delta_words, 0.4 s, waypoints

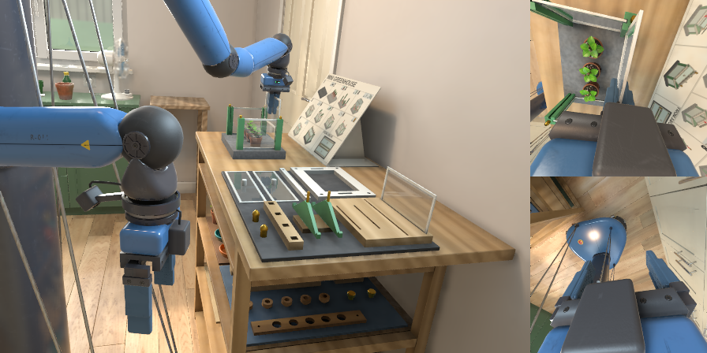R -125 348 466, 0 100 0, -5 0 -100, 94. L 43 249 1436, -4 99 16, 97 0 25, 7. Base. Camera 393, 3 33 94, 100 -8 0

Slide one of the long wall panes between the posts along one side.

R right 0 L down 50 near 1 tipaway 0 close 6 B500500500
